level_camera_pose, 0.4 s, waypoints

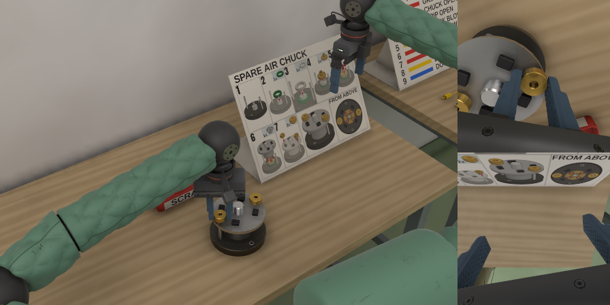R 304 741 1201, 0 100 0, 67 0 75, 110. L -25 883 854, 0 100 0, -100 0 -2, 28. Camera 986, 0 64 77, 100 1 0
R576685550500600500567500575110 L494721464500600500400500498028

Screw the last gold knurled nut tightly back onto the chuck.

L494721463500600500413500451043
